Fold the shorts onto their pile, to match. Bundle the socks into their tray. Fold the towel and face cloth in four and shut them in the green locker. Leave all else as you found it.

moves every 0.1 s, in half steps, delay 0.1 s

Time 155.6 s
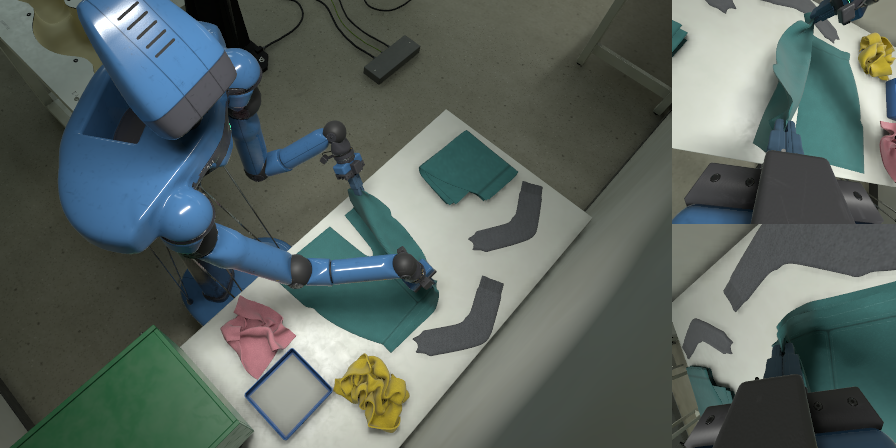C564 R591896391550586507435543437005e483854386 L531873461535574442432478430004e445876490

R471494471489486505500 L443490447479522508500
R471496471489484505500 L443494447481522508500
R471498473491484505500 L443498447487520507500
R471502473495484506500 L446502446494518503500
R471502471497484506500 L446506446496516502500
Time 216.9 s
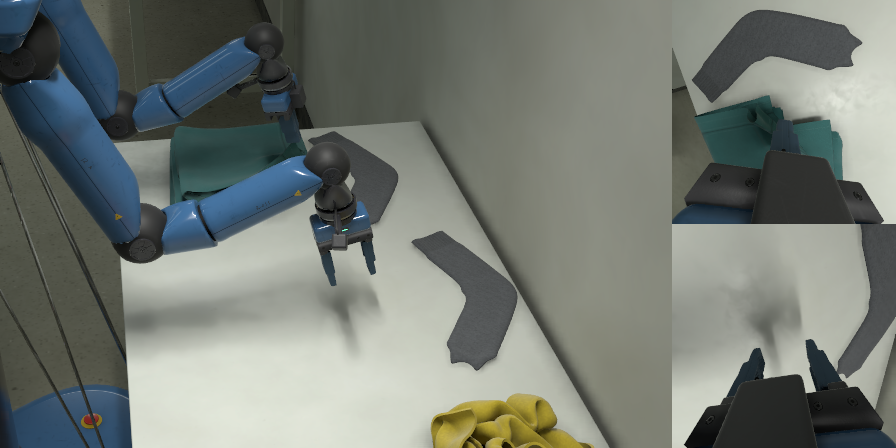C534 R515765601522598505595478522060e428733582 L486754700524596512486516402000e401734684

L488502520495466498500
L489500519495466498500
L489500519495466498500
L489502522495468498500
L489502522495468498500
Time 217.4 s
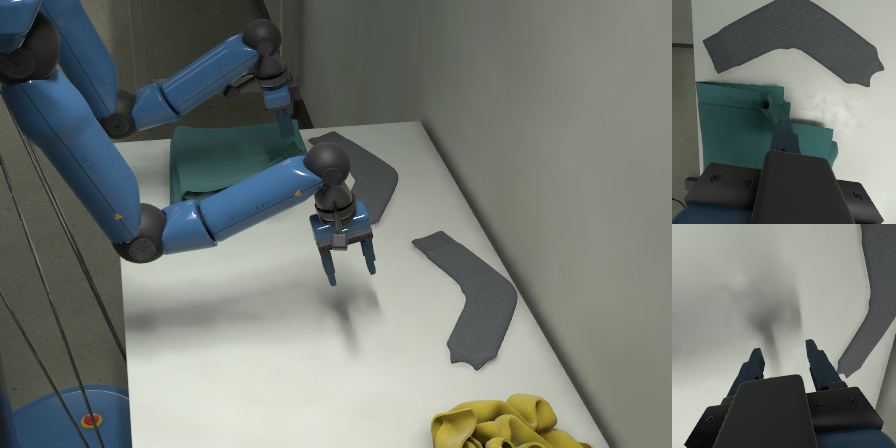C534 R515765601522598505595478522060e428733582 L482754706521597514521510403000e400734686

L489502519495470498500
L491502518495470498500
L492502520496472500500
L492502520497474499500
L492502520496474497500
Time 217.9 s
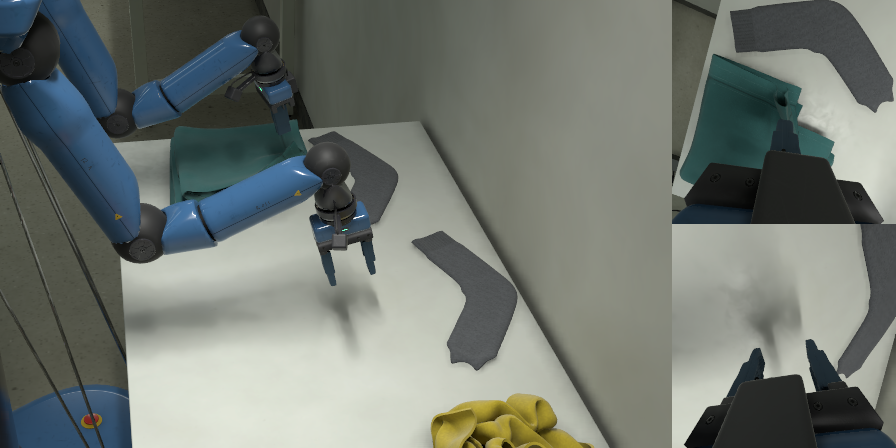C534 R515765601522598505595478522060e428733582 L480755711518597515545505411000e400734687

L492502520495476498500
L493502517496476500500
L495502516497478499500
L496502518497478499500
L496504518497480499500
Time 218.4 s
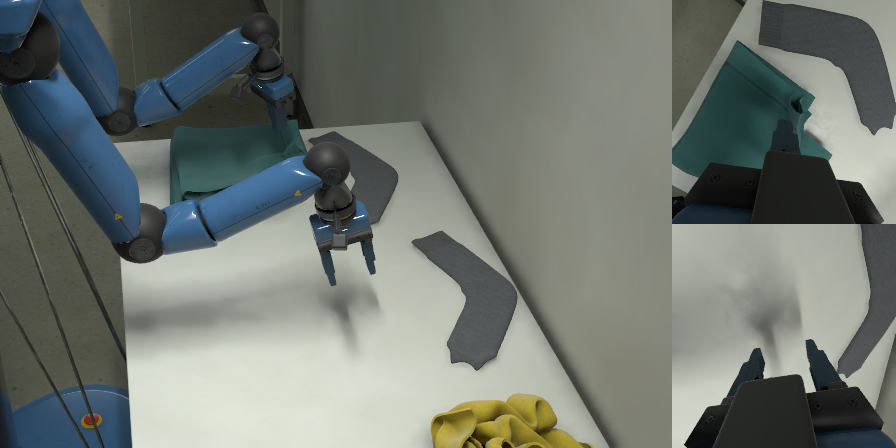C534 R515765601522598505595478522060e428733582 L478756716516597516565502424000e400734689

L494516519497486499500
L494528519499492498500
L497522513
L500506504500500500500
hold
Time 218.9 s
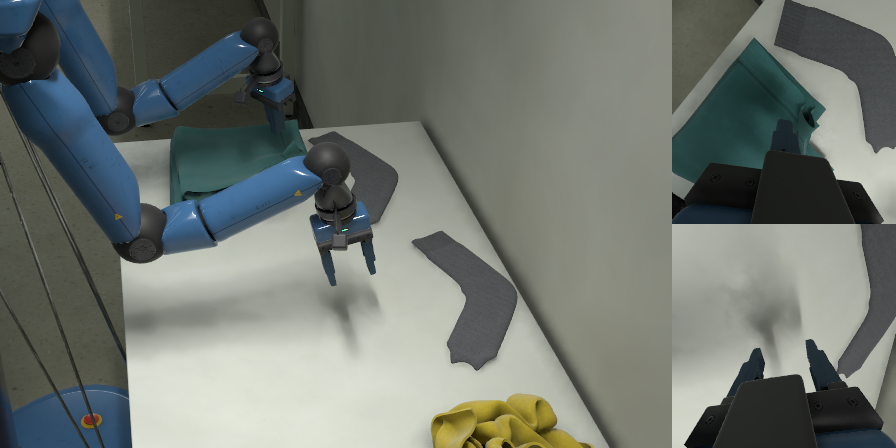C534 R515765601522598505595478522060e428733582 L477760721515598516572500430000e398735689

hold
L506522495496496505500
L514542493491492509500
L514546493488490511500
L512542494487490509500
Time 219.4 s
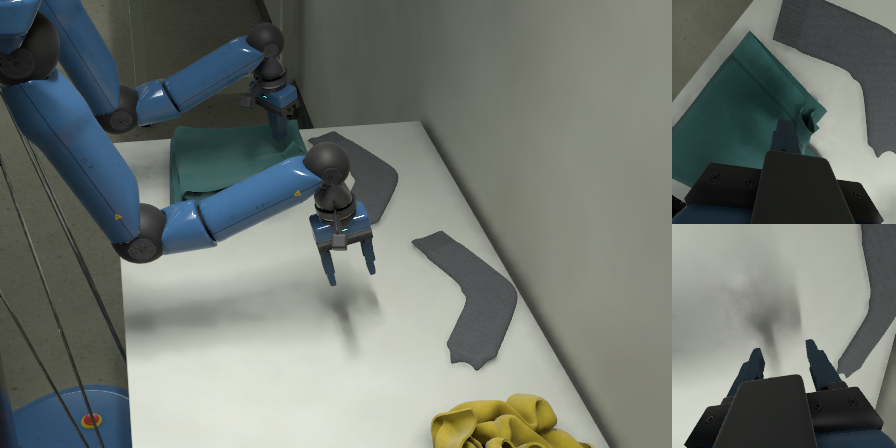C534 R515765601522598505595478522060e428733582 L480767719509599510575500434000e402733690

L510540493488490508500
L506536495489492510500
L503520496494494505500
L502506499498498501500
L500502500
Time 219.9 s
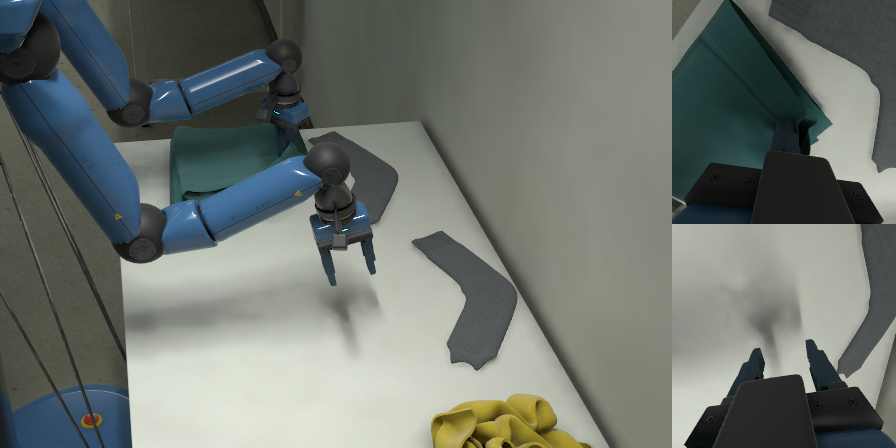C534 R515765601522598505595478522060e428733582 L481774718502600503579500439000e405732692

hold
R500500500
hold
hold
L500500500
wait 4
L500502500500500500510
L500502500500500500509
hold
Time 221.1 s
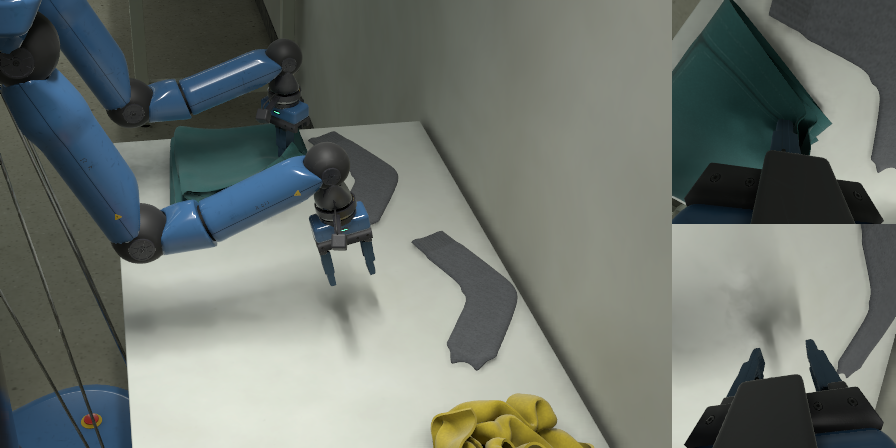C534 R515765601522598505595478522060e428733582 L481774718502600503579500439000e406732692

hold
hold
hold
L499502498500500500508
L503502496
L506502495500500500516
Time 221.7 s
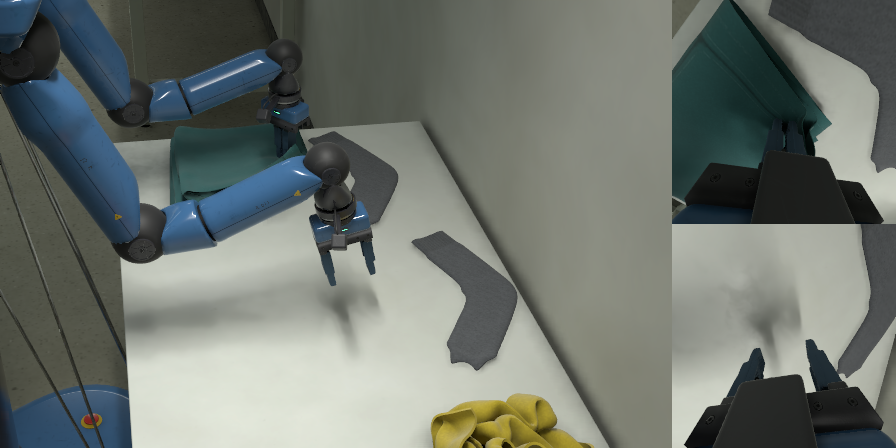C534 R515765601522598505595478522060e428733582 L481774718502600503579500439008e406731692

L508502494
L508502494499500498524
L508502494
L506502495500502500509
L506502495
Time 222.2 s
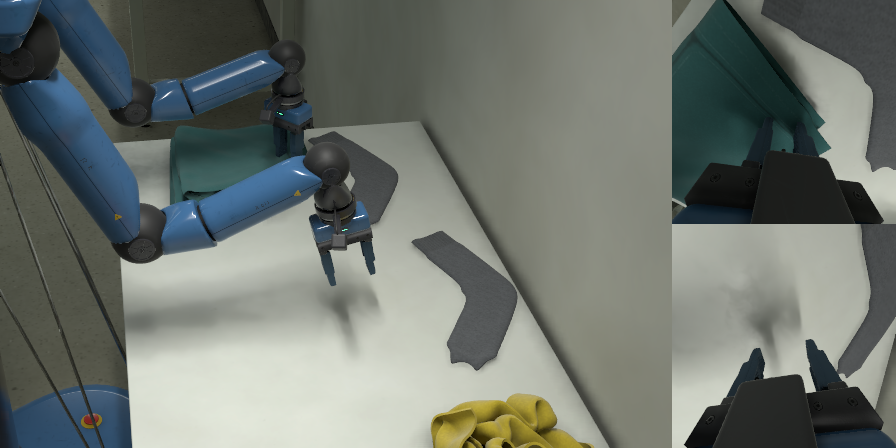C534 R515765601522598505595478522060e428733582 L484774717502600503579500439040e407731692

L506504495500500500508
L507502492
L507502492500500500508
L508502494
L506502495500500500508
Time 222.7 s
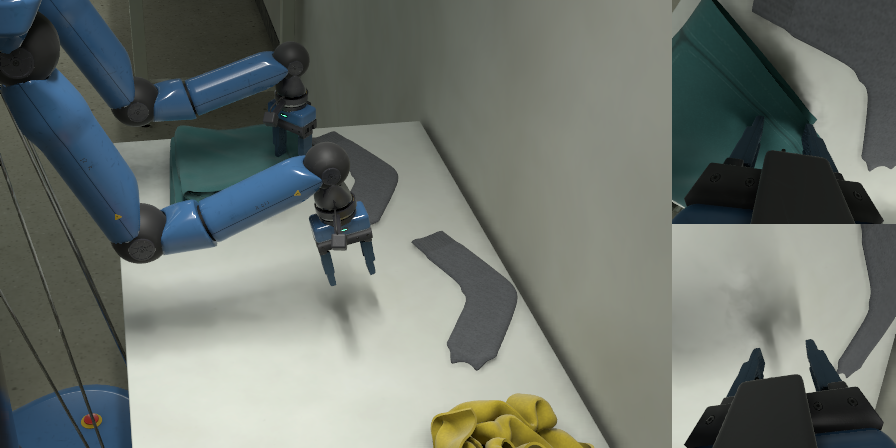C534 R515765601522598505595478522060e428733582 L485774715502600503579500439056e408730691

L508502494
L506502495500500500508
L506502495
L506502495500500500509
L508502494
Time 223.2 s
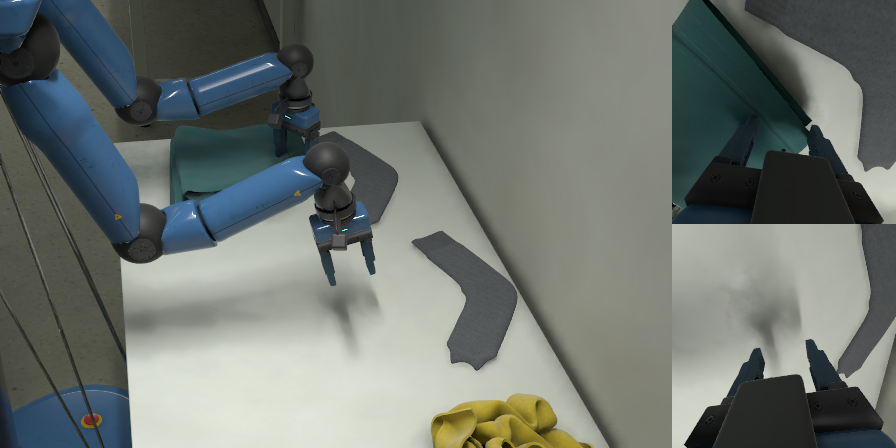C534 R515765601522598505595478522060e428733582 L488775714502600504579501439080e410729691

L506502495
L508502494499500498497
L508502494
L506502495499500498509
hold
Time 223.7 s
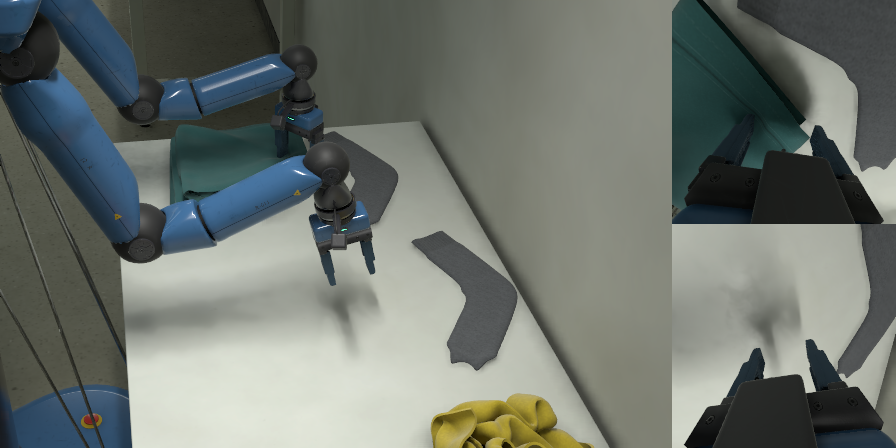C534 R515765601522598505595478522060e428733582 L489775712502600504579501439078e411729691

hold
hold
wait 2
L500470500499502498500
L500438500501504497500
L501426506507508487500
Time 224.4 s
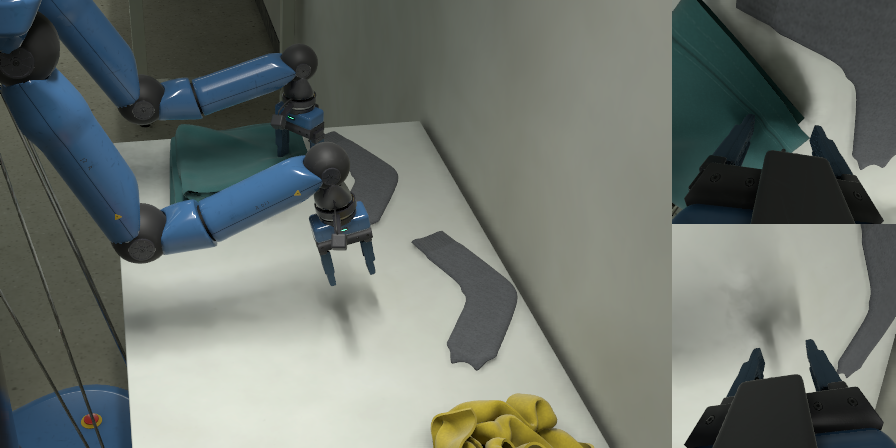C534 R515765601521598505595478522060e428733582 L489770712503600504579500438080e412728691

L498426510513514477500
L491432518515518477500
L487440523515520477500
L486456525514518479500
L487474523511514483500
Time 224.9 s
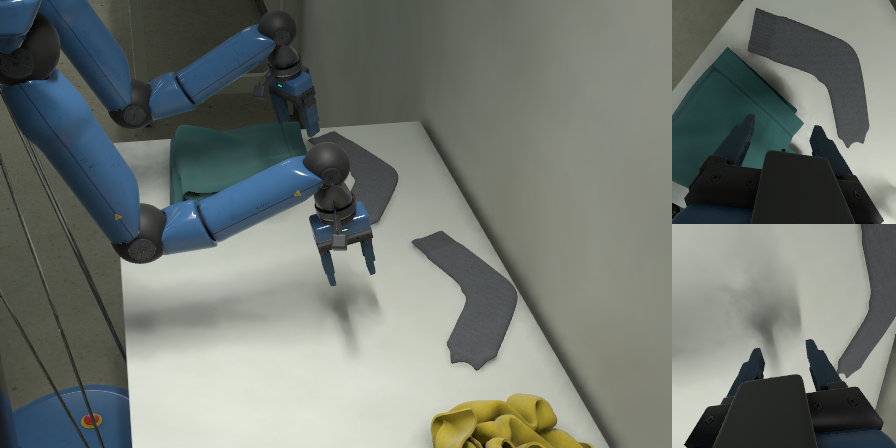C534 R515765601522598505595478522060e428733582 L487751717526596514567493426080e404732690

L493488513506506490500
L497496504
hold
L500500500
hold
hold
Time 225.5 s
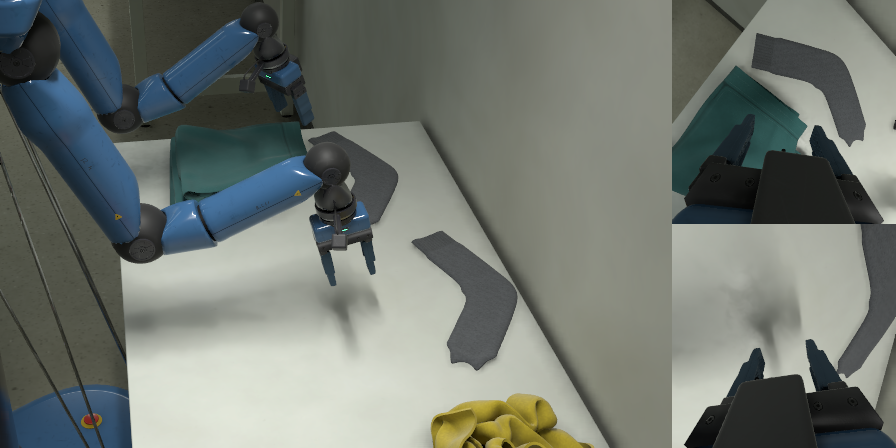C534 R515765601522598505595478522060e428733582 L486749719530594516564492424080e401734690

hold
L501500502
hold
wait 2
R506498504504508498525 L502500504500502500470
R512496505508516498500 L505500509
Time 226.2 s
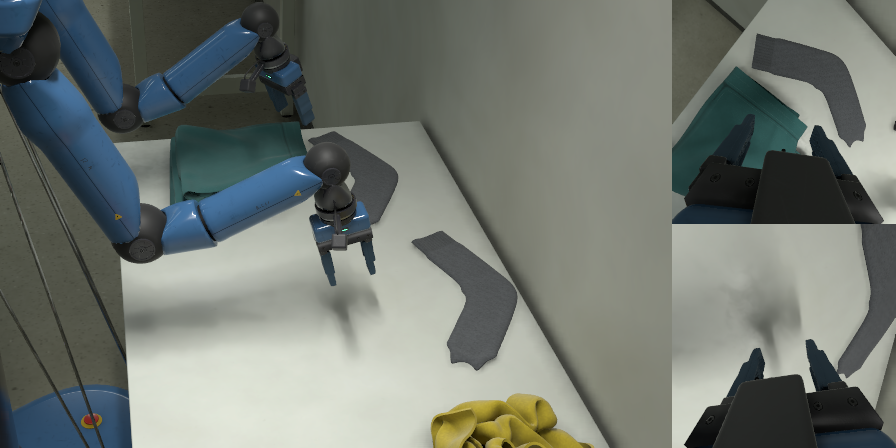C534 R515765601522597505595477519060e428733582 L486750719530594516564492423080e402733690

R516494505510518497500 L506498512503502501500
R516494505512520496500 L506498512
R516494505512520496500 L506498512
R517494507512520496500 L506498512500502500500
R520492508512522496500 L506498512
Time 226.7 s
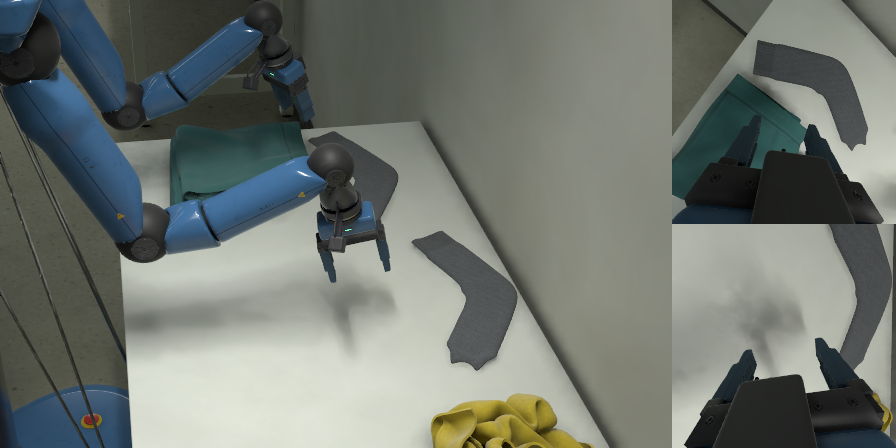C534 R519763602526596510597474501085e430732582 L488749723530594517563494423050e404732691

R520492508512524496500 L507498514501502502500
R520492508513524495500 L507498514
R522492507516526496500 L508498516501502502500
R524492508516528496500 L508498516
R524492508515528494500 L508498516501502502500
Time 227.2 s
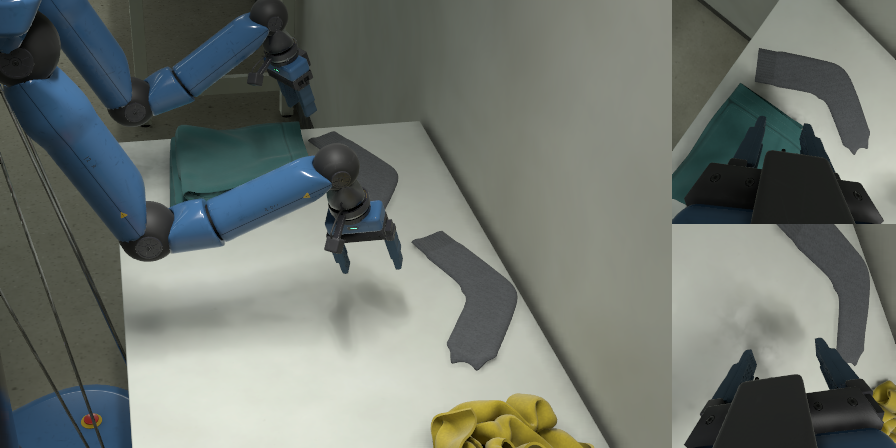C534 R525761605532593516592472474085e432731582 L490749727529594517561495421050e407731694

R524490508515528494500 L509500518
R526490507516530496500 L510498520502502499500
R527490509516532496500 L509498518503504501500
R527490509517532494500 L509498518
R526490507517530494500 L509498518501502502500
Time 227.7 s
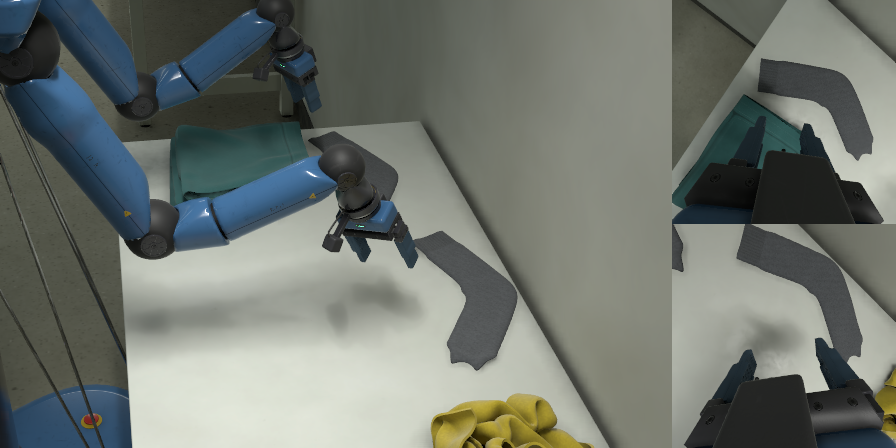C534 R533759607541589519579475444085e433730582 L493749732528594517560497420050e410729696

R524490508516530496500 L509498518
R524490508516530496500 L509498518501502502500
R524492508515528494500 L509498518
R524490508515526494500 L510498515500502500500
R523490506515526494500 L508498516500502500500
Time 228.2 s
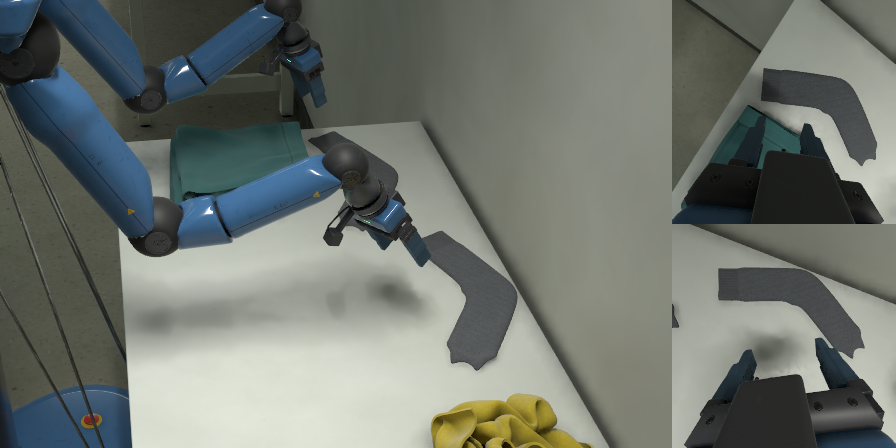C534 R540756609551584519557483419085e435729583 L496749737527595517558498419050e413726699

R521492505513526495500 L508498516503502501500
R521492505512524496500 L507498514503502501500
R520492503512522496500 L506498512501502502500
R518492504512522496500 L506498512
R515494503512520496500 L506498512500502500500
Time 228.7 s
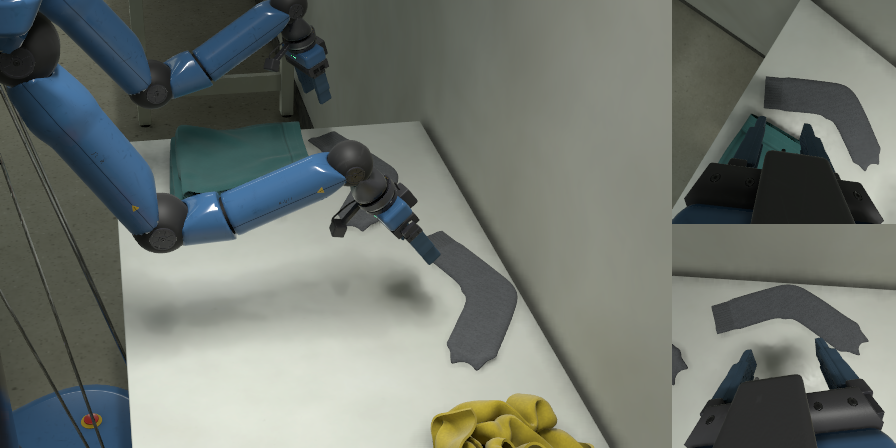C534 R546755610558580517538492408085e436728584 L498748741526595518557499418050e416724701

R515494503512518496500 L505498511
R515494503510518497500 L505498511501502502500
R513494504508518498500 L505498511
R508496503505510497500
hold
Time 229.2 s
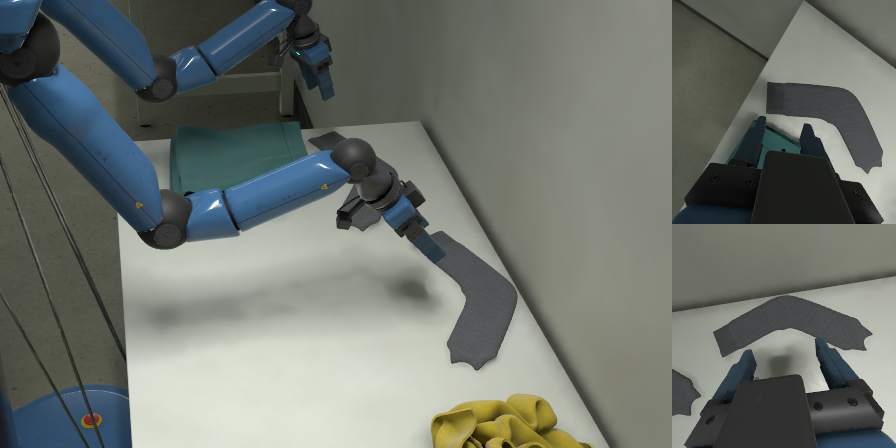C534 R550753612563577514522500402085e438727586 L500748744526595518556500417050e417723702

hold
R499498498
hold
hold
R500504500 L500504500
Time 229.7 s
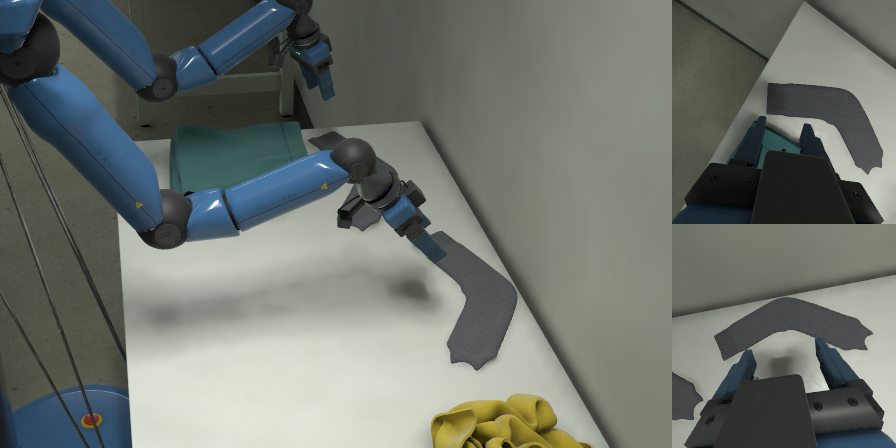C534 R550753611563576514521500402085e437728585 L500748744526595518556500417050e417723702

R500516500e501516502 L500516500e500518500
R500532500e501534502 L500534500e500536500
R500544500e500542500 L500544500e497544499
R500548500e498542501 L500548500e497542499
R500548500e498540501 L500546500e497542499
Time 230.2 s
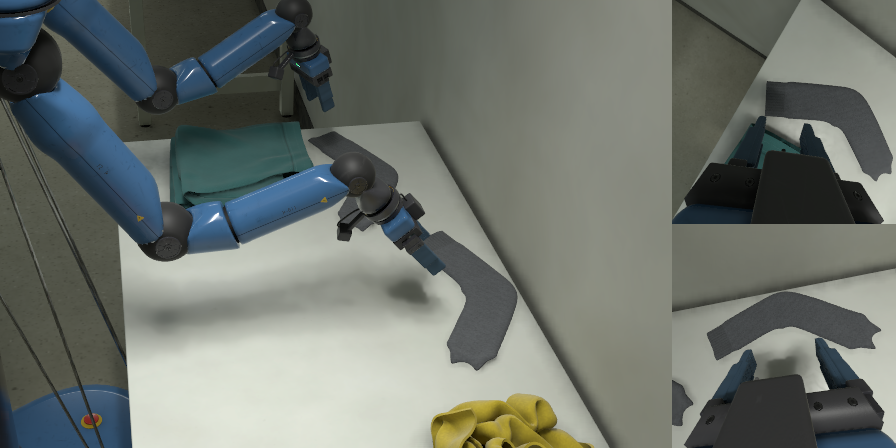C534 R550763611563576514522500402085e437736585 L500758744526595518556500417050e417731702

R500538500e500540500 L500538500e500540500
R498522501e503538501 L500524500e503538501
R498508501
R500500500
hold
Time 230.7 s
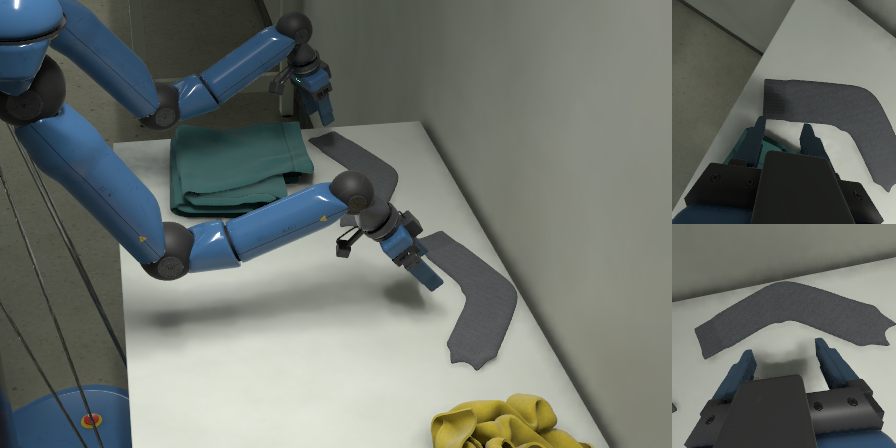C534 R550768612563576514522500402085e438743586 L500763744526595518556500417050e417738702

hold
hold
R524504503
R550506510
R563512513
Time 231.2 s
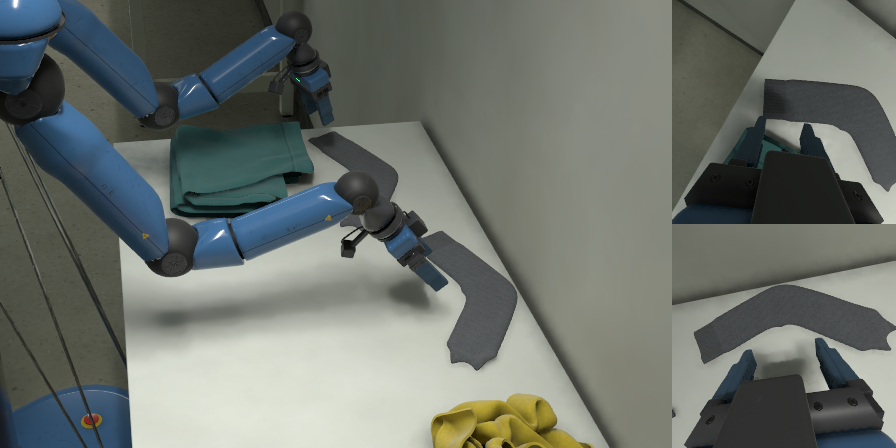C534 R555769613563576514522500402085e442740587 L500763744526595518556500417050e417738702

R565520514500502500500
R561526514
R554530513
R543534509
R532536506
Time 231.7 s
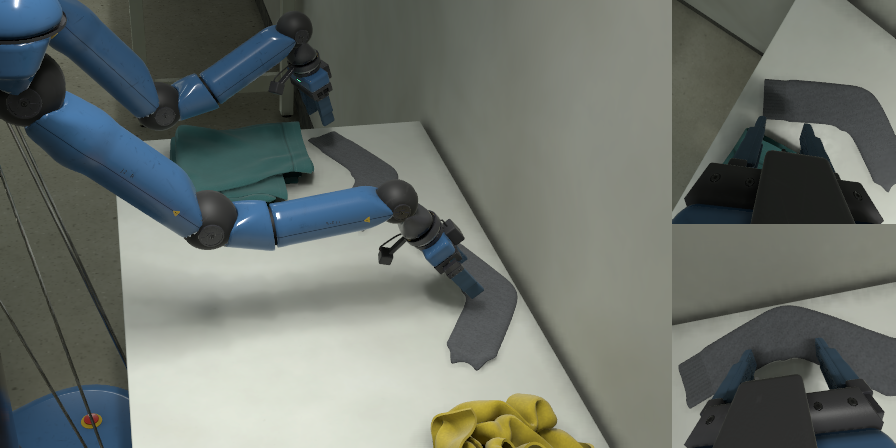C534 R571777616563577513521500402085e457728590 L500763744526595518556500417050e417738702

R515524503
hold
hold
R500498500
hold
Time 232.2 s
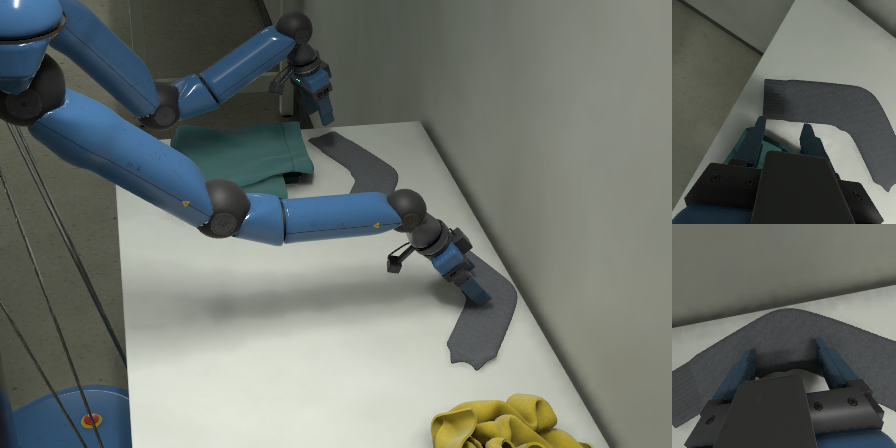C534 R573780616563576513521500402085e459725591 L500763744526595518556500417050e417738702

R500500500
hold
hold
hold
R500502500
R500504500
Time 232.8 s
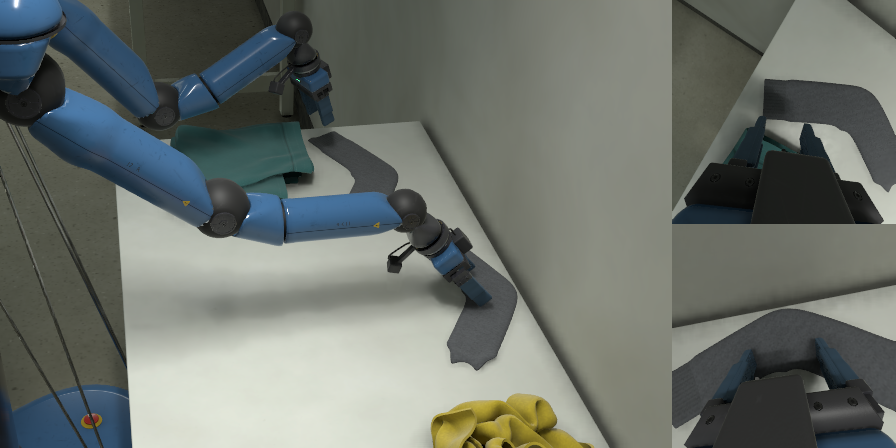C534 R573781616563576513521500402085e459725591 L500763744526595518556500417050e417738702

R500504500
R500504500
R500504500
R497506499
R497506499
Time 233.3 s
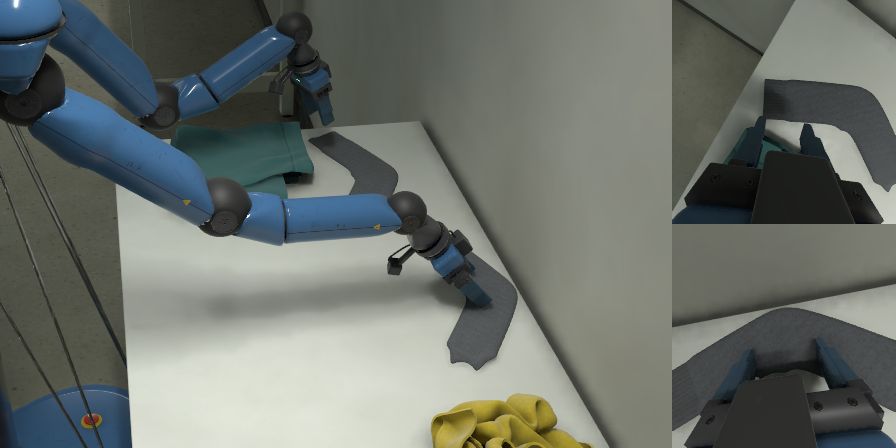C534 R574781616563576513521500402085e459724591 L500763744526595518556500417050e417738702

R499506498501500502500
L500500500
hold
hold
R490506498
R478506496
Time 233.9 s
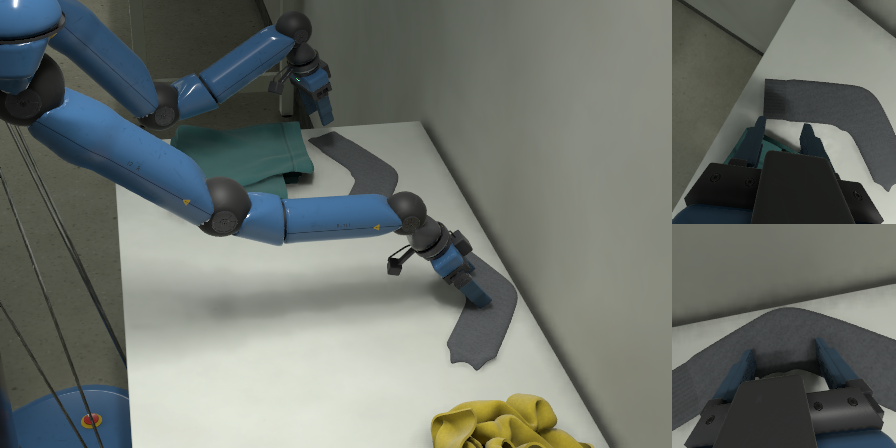C534 R573781616563576513521500402085e459725590 L499763744526595518556500417050e417738702

R465506493
R460508491
R460508491
R459506490
R457508491
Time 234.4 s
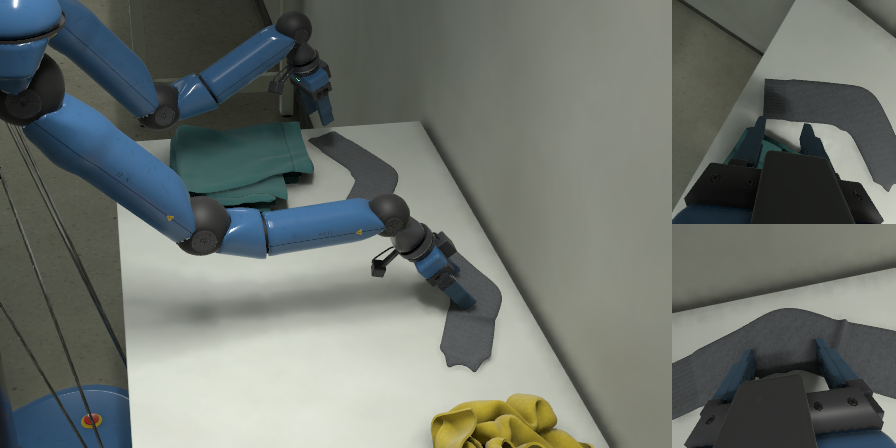C534 R564781614563576513521500402085e448736588 L499763744526595518556500417050e417738702

R454508490
R450508490
R447508489
R446508487
R444508486
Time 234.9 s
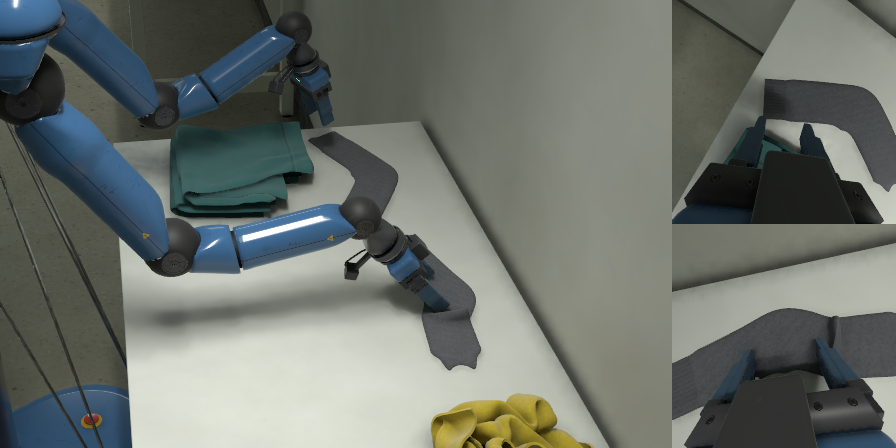C534 R551781612564576514521500402085e435744585 L499763744526595518556500417050e417738702

R442508487
R440508488
R439508486
R439508486
R439508486
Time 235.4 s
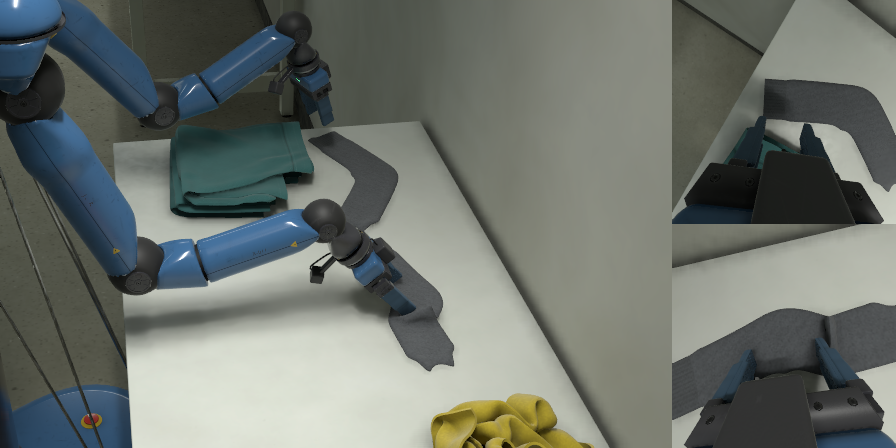C534 R536781608564576514521500402085e420751582 L499763744526595518556500417050e417738702

R439508486
R439508486
R439508486
R442506487
R444506488
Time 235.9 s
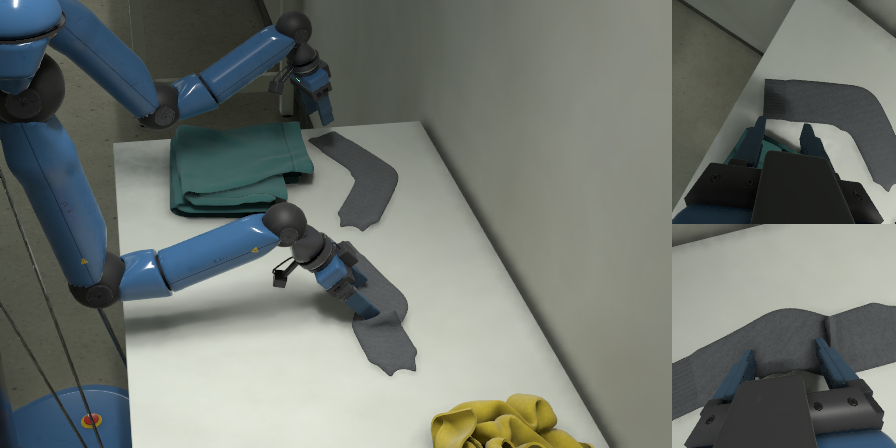C534 R518781604564576514521500402085e405755578 L499763744526595518556500417050e417738702

R449508488
R452506489
R452506491
R455508492
R457506491
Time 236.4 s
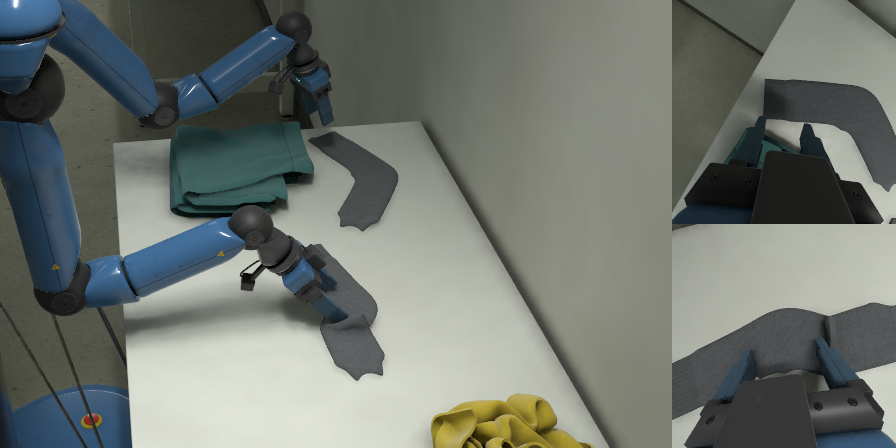C534 R505781602564576513521500402085e393756575 L500763744526595518556500417050e417738702

R459506490
R461506491
R462506492
R470506495
hold
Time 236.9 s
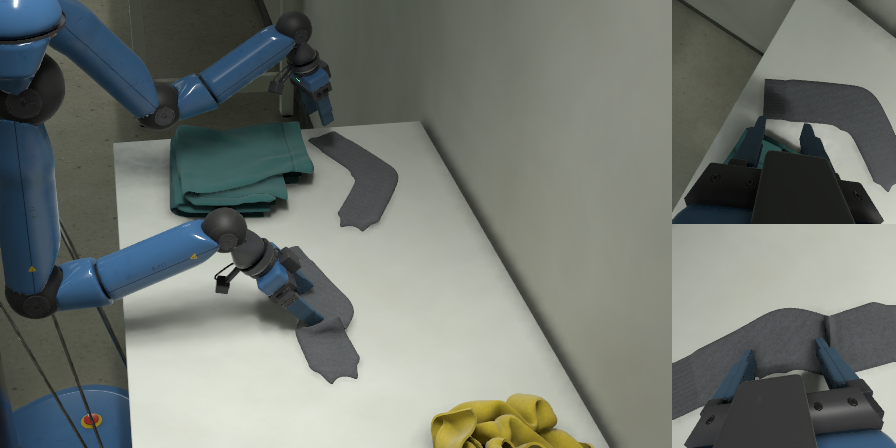C534 R496781600564576513521500402085e383755573 L500763744526595518556500417050e417738702

R496506500
hold
hold
R491472500498500505490
R481438498497500513490
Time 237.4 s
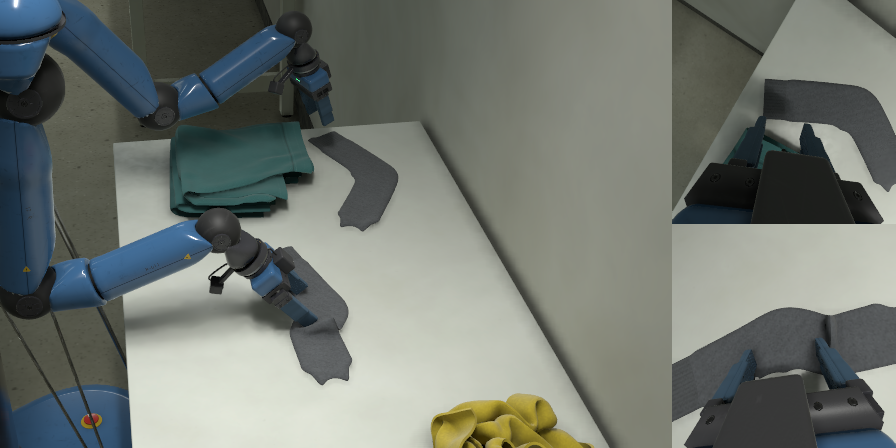C534 R495781599563577513521500402085e383755573 L500763744526595518556500417050e417738702

R471426504497500517465
R454436508495500525500
R438444514494500528500
R430452518496498527500
R454472510496498518500
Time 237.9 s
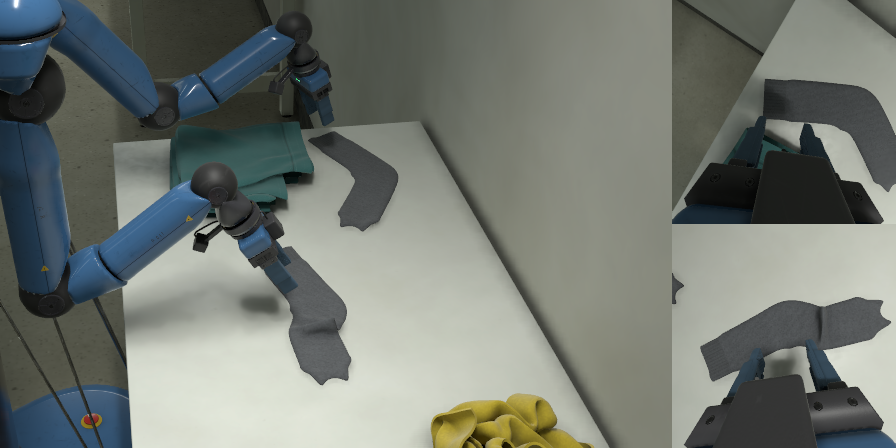C534 R483764602547588510521500402050e392756575 L500764744526595518556500417050e417738702

R484490504
hold
R500500500501500502500
hold
R504498498500502500486
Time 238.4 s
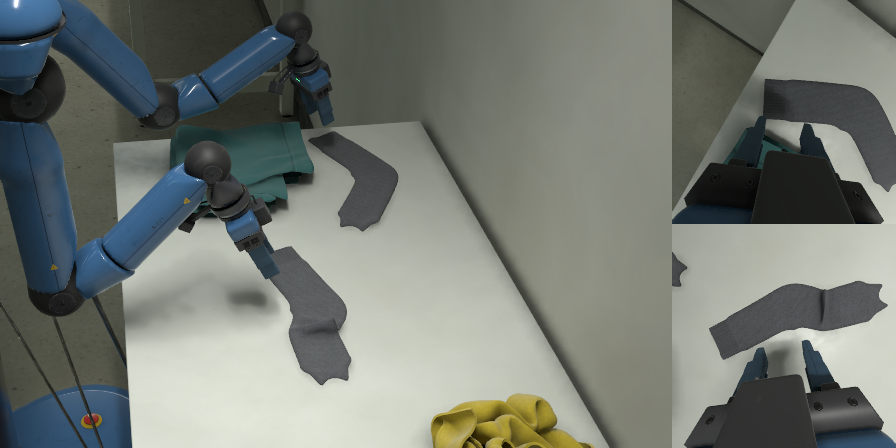C534 R479761602541591509521500402050e394756575 L500763744526595518556500417050e417738702

R523500484501508502500
R544502468500516504500
R558506459500522504500
R561510457500524504500
R558516459499526507500
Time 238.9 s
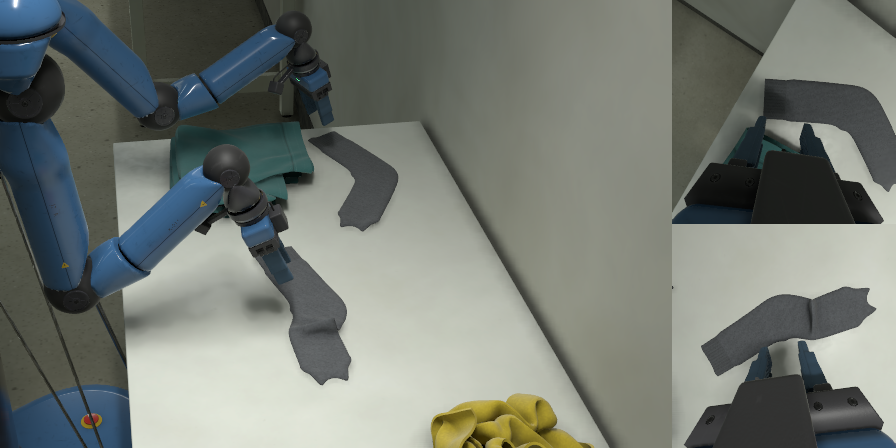C534 R489762595540592504508501400036e404755578 L500763744526595518556500417050e417738702

R556522460499528507500
R548526466501530506500
R540530473499530507500
R531536482499524507500
R520540490502520508500
